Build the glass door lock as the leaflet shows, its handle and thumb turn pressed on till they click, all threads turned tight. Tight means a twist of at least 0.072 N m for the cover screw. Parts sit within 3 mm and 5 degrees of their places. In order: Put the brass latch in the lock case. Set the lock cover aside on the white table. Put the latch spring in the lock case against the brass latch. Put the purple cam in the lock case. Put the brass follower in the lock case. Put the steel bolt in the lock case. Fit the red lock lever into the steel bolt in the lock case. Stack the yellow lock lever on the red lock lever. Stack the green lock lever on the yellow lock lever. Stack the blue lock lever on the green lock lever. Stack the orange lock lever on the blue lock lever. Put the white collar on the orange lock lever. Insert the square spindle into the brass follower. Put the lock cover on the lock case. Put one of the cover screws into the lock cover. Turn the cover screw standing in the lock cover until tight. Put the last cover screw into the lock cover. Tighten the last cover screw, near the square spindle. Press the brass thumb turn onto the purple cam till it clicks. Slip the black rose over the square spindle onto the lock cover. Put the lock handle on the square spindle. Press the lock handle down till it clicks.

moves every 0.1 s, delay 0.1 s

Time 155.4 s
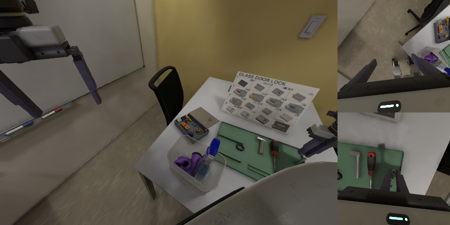C543 R667633321500600500587500450016e634534262 L433550309500600500592500540128e397495243 E477543

R468485511
R455494516
R445499519500499501500
R441501520
R441501520500499501500
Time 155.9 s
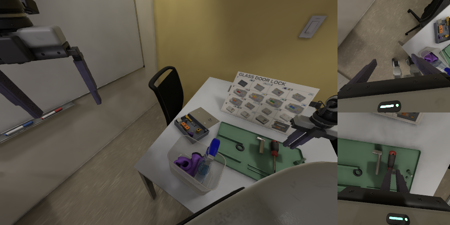C543 R645628328500600500587500451016e634531259 L433551309500600500592500540128e397495243 E477543

R441501520e498508517
R441501521500499501500
R441501521
R441502520500499500500
R442502520500499500500
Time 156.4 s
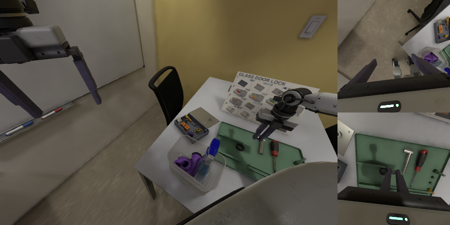C543 R613628339500600500588500452016e632534269 L433551309500600500592500540128e397495243 E477543

R442501520500499501500
R441501520500499501500
R441501520
R442501521500499500500
R442501520
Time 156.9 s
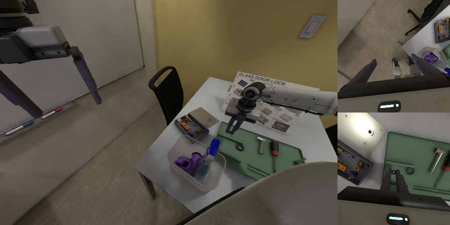C543 R581629350500600500589500454016e624541289 L433551309500600500592500540128e397495243 E477543

R442501520500499500500e468512539
R442501521e465510537
R442501521501499500500e461508536
R442502520
R445503519500499500500
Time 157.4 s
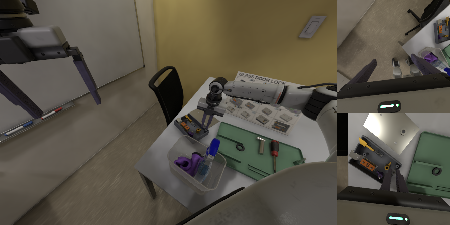C543 R549630361500600500589500455016e606547309 L433551309500600500592500540128e397494243 E477543

R451505517500499501500
R464511512
R478517508
R490517504
R497512501
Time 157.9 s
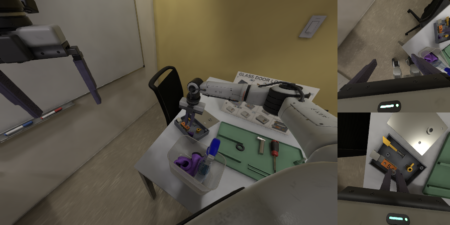C543 R529635367500600499590500456016e586552320 L433550309500600500592500540128e397494243 E477543

R500506500
R501502500
hold
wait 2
R500501500500500499500
R500503501
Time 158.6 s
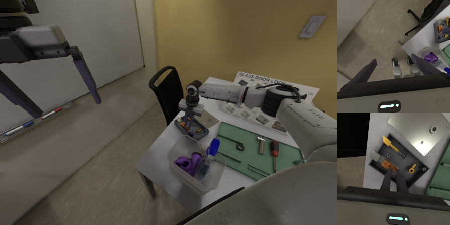C543 R529638367500600500590500456016e585553320 L433550309500600500592500540128e397495243 E477543

R499504501
R499505500
R500505500
R500504500
R500504500
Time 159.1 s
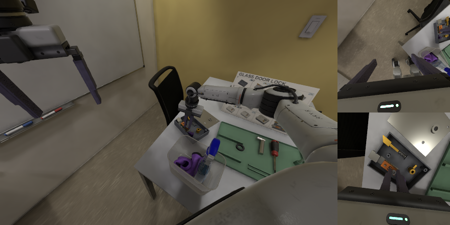C543 R529640368500600500590500456016e584554321 L433550309500600500592500540128e397495243 E477543

R500503500
R500502500
hold
hold
R500502500500500500510
R500502500500500500507
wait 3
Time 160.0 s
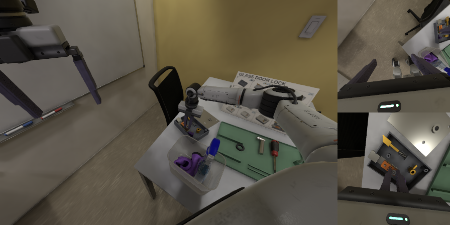C543 R529641368500600500590500456022e584555321 L433550309500600500592500540128e397495244 E477543

hold
R500497500
R500492500
R502485499
R504479498
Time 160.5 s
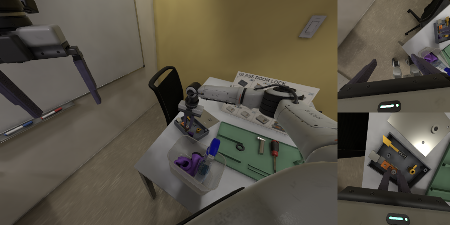C543 R529639368500600500590500456023e584554320 L433550309500600500592500540128e397494243 E477543

R513477495500500500495
R525482490
R538488485
R547494481
R553497478499501500500
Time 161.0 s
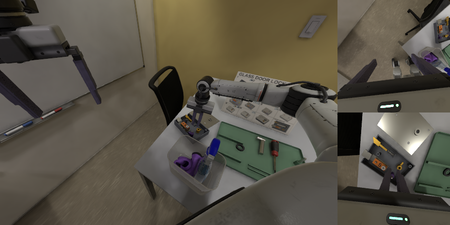C543 R542630363500600501590500456018e596549316 L433550309500600500592500540128e397495243 E477543

R554498477
R554498477
R554499478500501500500
R554498479
R554498478
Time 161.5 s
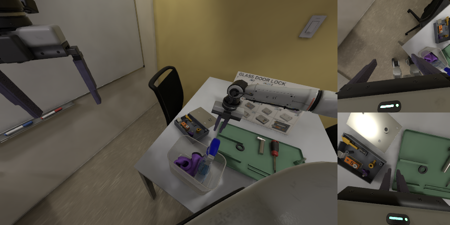C543 R571629351500600501589501454018e618544297 L433550309500600500592500540128e397495243 E477543

R554498478
R554498477499501500500
R554498478
R554498478e513489464
R554498478500501499500
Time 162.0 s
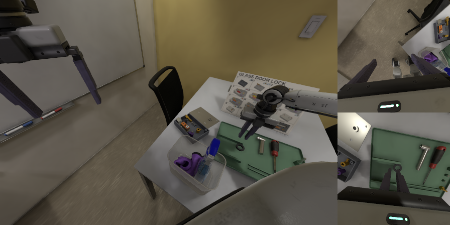C543 R601627339500600500589500454018e630536276 L433550309500600500592500540128e397495243 E477543

R554498478
R554499477499501500500
R554498479
R554498479
R555498478500501499500e501496479
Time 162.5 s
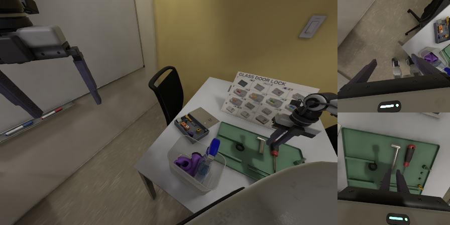C543 R631626327499600500588501452018e634530259 L433551309500600500592500540128e397495243 E477543

R554498478e501500482
R553498478e501502487
R548500481
R540504484
R527507489
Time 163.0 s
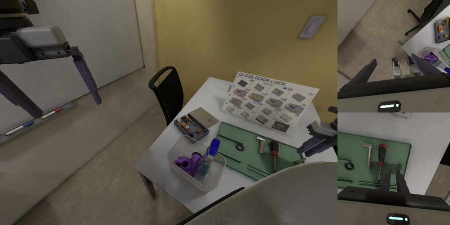C543 R658626316499600500587500451018e634530251 L433551309500600500592500540128e397495243 E477543

R514508495500501500500
R505506499
R501503500500500499500
hold
hold
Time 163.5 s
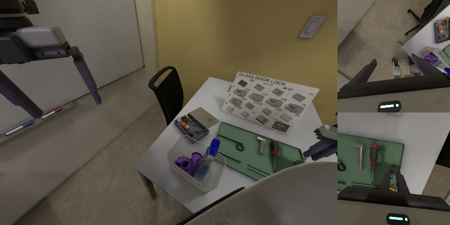C543 R664629314500600500587500451018e635531252 L433551309500600500592500540128e397495243 E477543

R500503500500499500500
R499506500500498500500
R499511500500497500500
R499514500
R499514500500499499500
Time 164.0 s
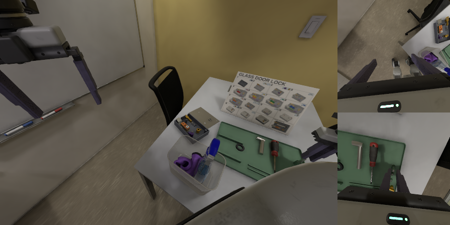C543 R664632314500600500589500454018e635532253 L433551309500600500592500540128e397495243 E477543

R499513500
R500509500
R500505500501500500482
hold
hold
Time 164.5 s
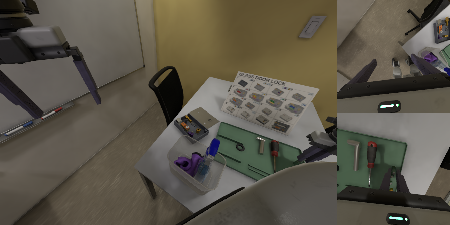C543 R664637313501600500589500454018e635533255 L433551309500600500592500540128e397495243 E477543

R500500501
hold
hold
R500499500
R500495500
R500489500e501501495
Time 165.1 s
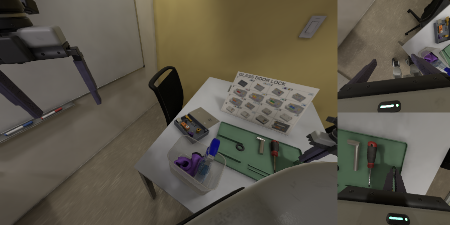C543 R663637314501600500589500454007e635533254 L433551309500600500592500540128e397495243 E477543

R500481500
R497475501
R487476505500501500500
R476481510499503500500
R463489516499505501500
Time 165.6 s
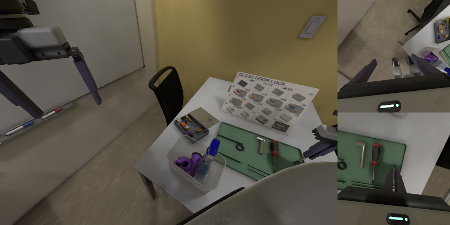C543 R661627315501600501589500454007e634530250 L433551309500600500592500540128e397495243 E477543

R453496520500506501500e500500508
R447499522500506501500e500503511
R446499523500506500500
R446500523500507500500
R446500523500507501500
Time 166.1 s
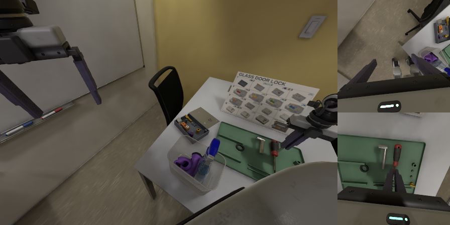C543 R636624325501600500583499445007e634529255 L433551309500600500592500540128e397495243 E477543

R446499523500507501500
R446499523500507501500
R446500522500507501500
R446500522500507501500
R446499523500507500500
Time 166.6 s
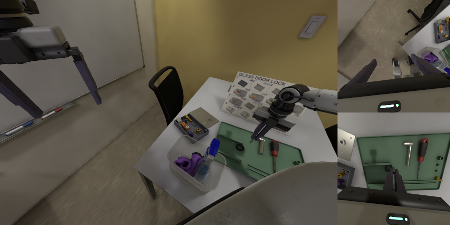C543 R607624337500600500575500434007e632533270 L433551309500600500592500540128e397495243 E477543

R446499523500507500500
R446499523500506500500
R447499523501506501500
R447499523501507501500
R447500523500507500500e470512539
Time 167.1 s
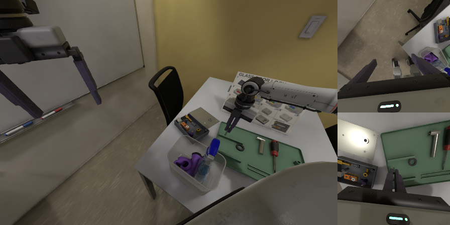C543 R577624349500600500567500426007e623542291 L433551309500600500592500540128e397495243 E477543

R447500523500506500500e466508539
R449501522501506500500
R459505517501505500500
R471509512500504501500
R484510507
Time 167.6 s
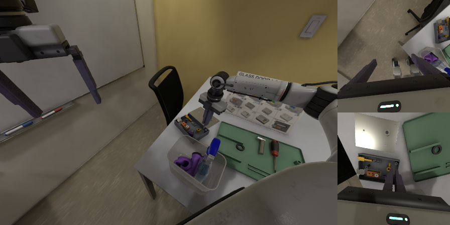C543 R550624361500600500558500418007e605546310 L433550309500600500592500540128e398494243 E477543

R494509503
R499505501501500500500
R500502500
hold
hold
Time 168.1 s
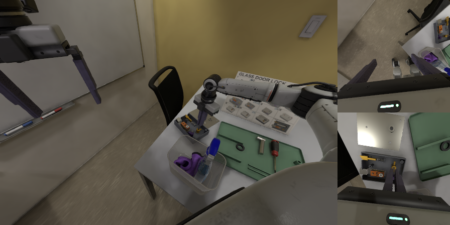C543 R546628363499600500556501417007e601548313 L433550309500600500592500540128e397494243 E477543

hold
R499500499500501499500
R498501498500501498500
R498502498
R499503499500500499500
R500505500
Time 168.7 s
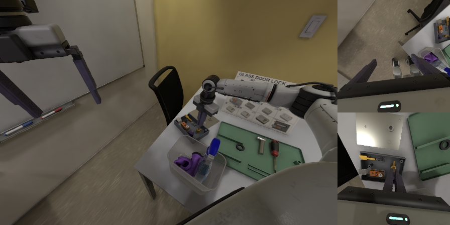C543 R545628362501600500555500417007e601548313 L433550309500600500592500540128e398494243 E477543

R500505501
R500508500
R500501501
hold
hold
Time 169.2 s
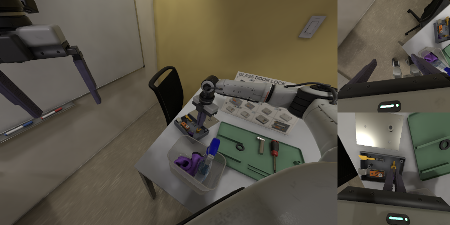C543 R545629362502600500555499417007e600549314 L433550309500600500592500540128e397494244 E477543

hold
hold
hold
R499500500
R499500501
R499500500
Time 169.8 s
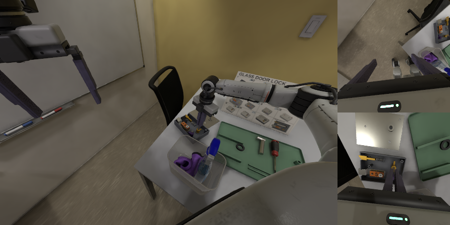C543 R545629362502600500555499417007e600549313 L433550309500600500592500540128e397494243 E477543

hold
hold
R500500499
R501501499
hold
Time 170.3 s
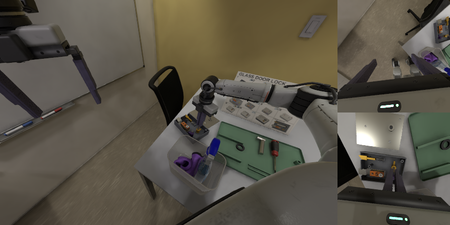C543 R545629362502600500555499417007e600549314 L433550309500600500592500540128e397494243 E477543

R501500500
R501500501
R500500502
R499500502
R498500501
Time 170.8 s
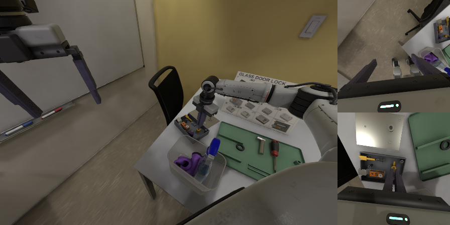C543 R545629362502600500555499417007e600549314 L433550309500600500592500540128e397494243 E477543

R498499500
R499499499
R499500498
R500500498
R501500498
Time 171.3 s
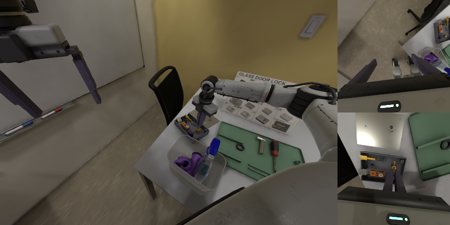C543 R544629362502600500555499417007e600549314 L433550309500600500592500540128e397494243 E477543

R502500499
R502500500
R501500501
R501500502
R500500502
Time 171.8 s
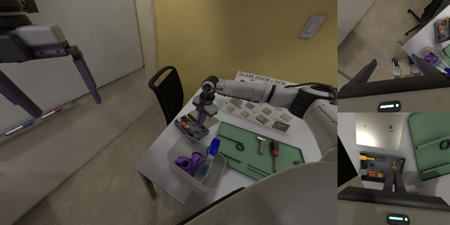C543 R545629362502600500555499417007e600549313 L433550309500600500592500540128e397494243 E477543

R499500502
R499500500
R499500499
hold
hold
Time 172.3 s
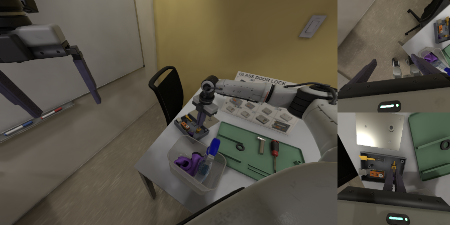C543 R545629362502600500555499417007e600549314 L433550309500600500592500540128e397494243 E477543

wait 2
R500501500
R500503500
R500504500
R500505499
R500505499
R500505500
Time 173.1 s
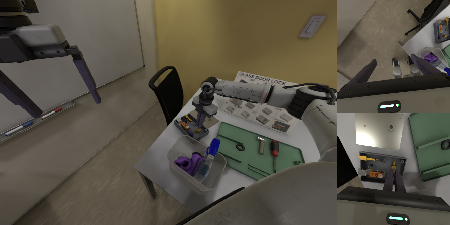C543 R545631362502600500555499417007e600550314 L433550309500600500592500540128e397494243 E477543

R500505500
R500505500
R500505500
R500505500
R500505500
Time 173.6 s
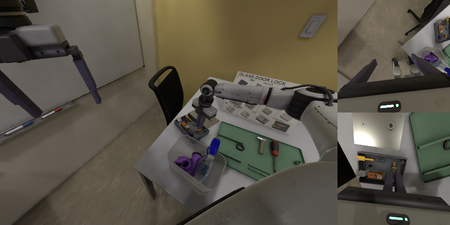C543 R545634362502600500555499417007e599551314 L433550309500600500592500540128e397494243 E477543

R500505500500501500500
R500504500
R500503500
R500502500
hold
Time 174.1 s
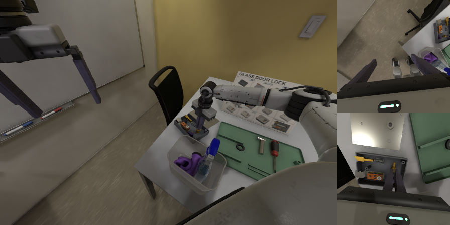C543 R545636362502600500555499416007e599551314 L433550309500600500592500540128e397494243 E477543

hold
R500501500500500500510
R500501500500500500506
hold
hold
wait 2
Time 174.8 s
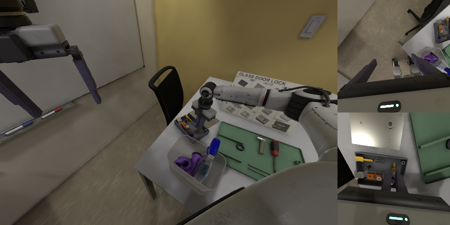C543 R545636362502600500555499416013e599552314 L433550309500600500592500540128e397494243 E477543

R500496500
R500491500
R502485502500499500500
R506481506500497500500
R514483514500494500521
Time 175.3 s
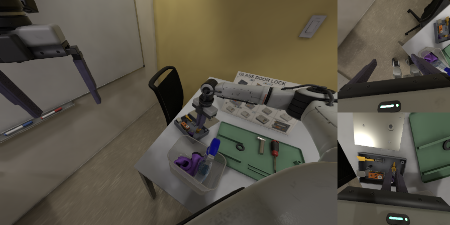C543 R545632363502600500556499417013e599550314 L433550309500600500592500540128e397494243 E477543

R525492525500490500500
R534501534500486501500
R540507540500484501500
R541511541500483500500
R538514539500484500500
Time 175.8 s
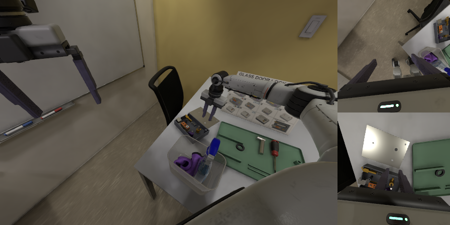C543 R562630379500600500573500432034e599549314 L433550309500600500592500540128e397494243 E477543

R530517531500487500500
R520521520501492500500
R510521511501496500500
R504517505501498499500
R500510501
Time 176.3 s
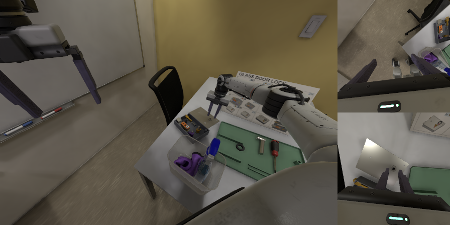C543 R573640391499600499584500445034e587554319 L433550309500600500592500540128e397494243 E477543

R500504500
hold
hold
hold
R499504500
R499508500
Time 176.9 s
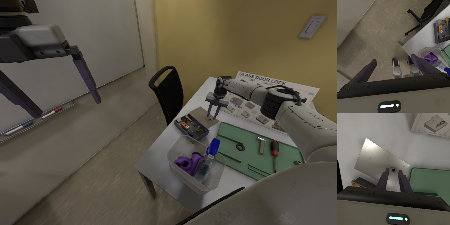C543 R573642391500600500584500445034e586555320 L433550309500600500592500540128e397494243 E477543

R499512500500501500500
R499514500
R499511500501500500500
R500507501501500500480
hold
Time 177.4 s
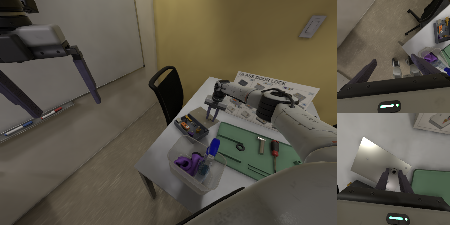C543 R573648391500600500583500445034e583558320 L433550309500600500592500540128e398494243 E477543

hold
R499500500
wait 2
R500499500
R500495500
R500488500
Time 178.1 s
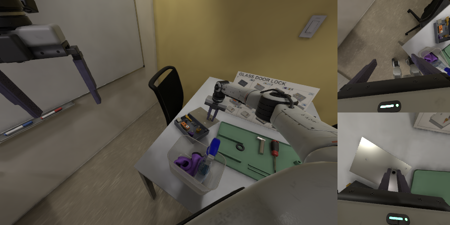C543 R573648391500600500583500445023e583559320 L433550309500600500592500540128e397494243 E477543

R500478500
R500469500
R500464500
R498465499
R491470493
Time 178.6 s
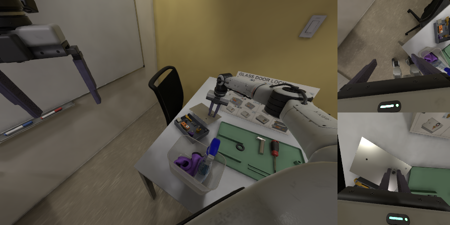C543 R573636391501600501583500445023e589553319 L433550309500600500592500540128e397494243 E477543

R481477486
R469486477e514492494
R458494470499500501500e511494494
R453498466
R452500466
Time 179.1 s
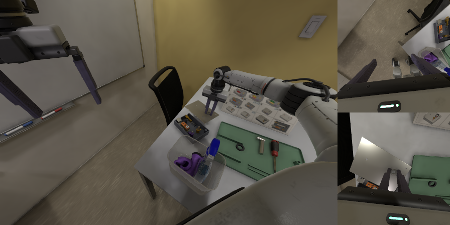C543 R560626382501600501583500444023e596548316 L433550309500600500592500540128e397495243 E477543

R459504470
R468508476
R482509486
R492508494
R497505499
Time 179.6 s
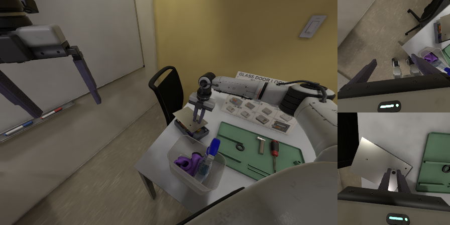C543 R542628368500600500583500445023e595549316 L433550309500600500592500540128e397494243 E477543

hold
hold
hold
R501499499
R502499498
R502499497
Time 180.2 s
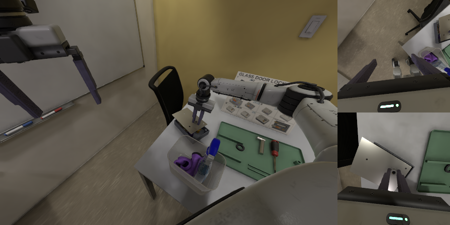C543 R541630367500600500583500445023e595550316 L433550309500600500592500540128e397494243 E477543

R503500496
R504500496
R504500496
R503499496
R503499496
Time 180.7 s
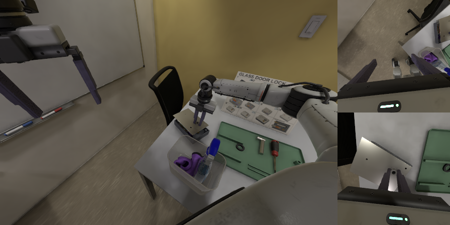C543 R543630365500600500583500444023e597550315 L433550309500600500592500540128e397494243 E477543

R504499496
R504500496
R503500496
R502500496501500500500
R502502497
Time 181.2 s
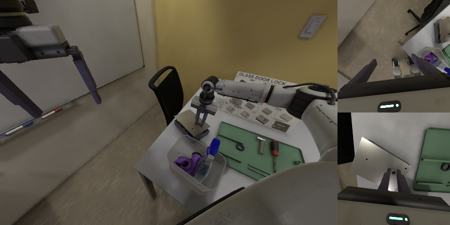C543 R545630363500600500583500445023e600549314 L433550309500600500592500540128e397494243 E477543

R501504499
R500504500
R500504501
R500504500
R500504500
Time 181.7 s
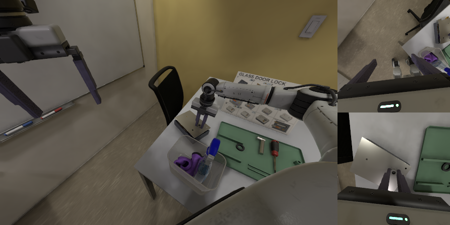C543 R545632363500600501583500445023e600550313 L433550309500600500592500540128e397494243 E477543

R500505500
R500505500
R499504500
R499504500
R500505500
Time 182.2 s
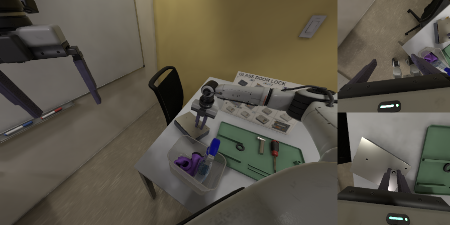C543 R545635363500600501583500445023e600551313 L433550309500600500592500540128e397494243 E477543

R500505500
R500504500
R500503500
R500502500
hold
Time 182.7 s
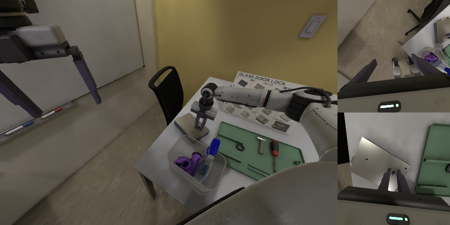C543 R545638363500600501583500444023e599552313 L433550309500600500592500540128e397494243 E477543

hold
hold
R500500500500500500510
R500500500500500500506
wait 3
R500500500
